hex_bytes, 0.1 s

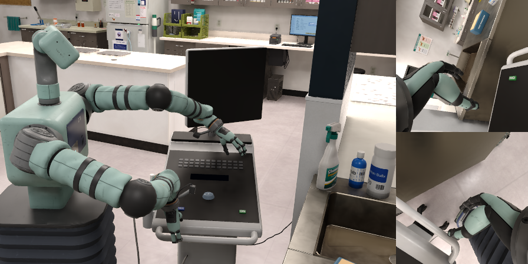R -44 768 1161, 21 73 65, -4 67 -74, 53, tips 12 6 104, 18 73 106, 4 72 105. L 160 610 1463, 42 91 4, -66 27 70, 70, tips 13 2 104, 18 -80 105, 3 -81 106. Camera 1760, 1 34 94, 100 -2 0

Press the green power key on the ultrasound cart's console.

80080080080080080055F8008008008008008008008008008B378D9097F98757B11F8800800800800800800800800800
